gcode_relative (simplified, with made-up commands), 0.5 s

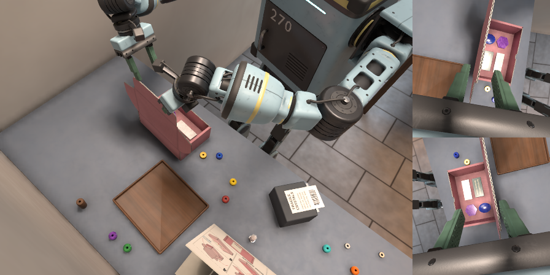R 543 -140 318, -7 42 -90, 99 14 -1, 55. L 547 -2 307, 4 -43 -90, -99 -13 1, 35. Base. Camera 818 424 976, -37 -37 -86, -79 60 8

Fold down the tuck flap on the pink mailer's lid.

T2 G91 G1 X2.5 Y-24.4 Z-49.2
